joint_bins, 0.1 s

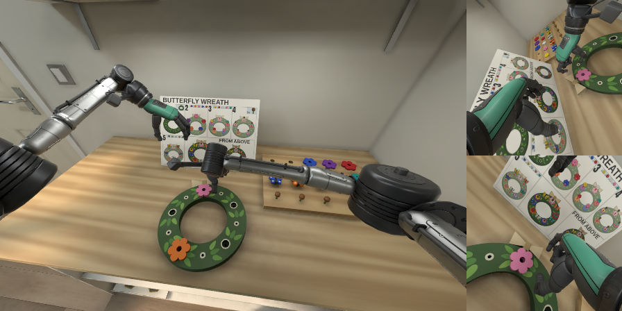R joints 80 12 -86 92 38 -80 76, 517 93 56, 0 2 -100, 99 11 0, 34, tips 16 13 111, 15 81 112, 6 43 73, -10 40 63, -21 39 58. L joints 88 37 -60 50 103 -90 -69, 620 251 178, 0 0 -100, -14 99 0, 78, tips 15 0 124, 21 -93 125, 4 -93 125, -12 -93 122, -27 -91 108. Torso joints 239. Base. Head 3 32. Camera 147 5 482, 78 4 -63, 5 -100 -1

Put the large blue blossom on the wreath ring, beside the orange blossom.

128 135 130 129 127 124 134 91 128 128 128 128 128 128 128 128 128 128 128 128 128 128 128 128 128 128 128 128 128 128 207 128 128 128 128 128 128 128 128 128 128 128 128 128 128 128 128 128 128 128 128 128
